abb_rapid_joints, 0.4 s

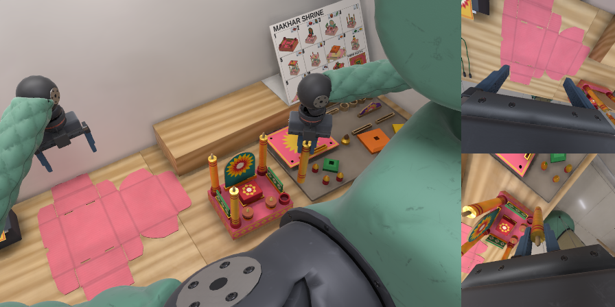R joints 46 63 -72 133 61 -86 111, 509 -267 251, 0 0 -100, -70 -72 0, 24. L joints 50 44 -51 96 63 -101 40, 809 302 318, 0 0 -100, 0 -100 0, 110. Torso joints 945. Base. Camera 7 294 1043, 57 -35 -74, -56 -83 -4
T_ROB_R: MoveAbsJ [45.7,63.4,-71.9,132.7,60.6,-86.5,111.2], vmax, fine, tool0;
T_ROB_R: g_MoveTo 23.7;
T_ROB_L: MoveAbsJ [50.5,43.8,-50.9,96.5,63.1,-101.0,40.3], vmax, fine, tool0;
T_ROB_L: g_MoveTo 110.0;
Set_torso [945.2];
Set_base [0.0,0.0,0.0];

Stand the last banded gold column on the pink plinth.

T_ROB_R: MoveAbsJ [45.2,55.6,-72.9,132.3,57.5,-90.5,116.9], vmax, fine, tool0;
T_ROB_R: g_MoveTo 0.8;
T_ROB_L: MoveAbsJ [50.4,43.9,-50.9,96.6,63.1,-101.0,40.4], vmax, fine, tool0;
Set_base [-0.1,-0.1,0.0];
